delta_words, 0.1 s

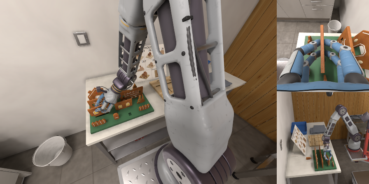R -221 440 319, -65 71 -28, -41 -2 91, 3, tips 18 -10 146, 18 9 146, -18 10 146, -18 -10 146. Base. Camera 531, 0 69 72, 100 0 0

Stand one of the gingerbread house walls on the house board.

R right 24 up 29 near 14 tipaway 3 ccw 4 tipleft 1 close 3t500508496i500488494m500487494r500513494 B500500500
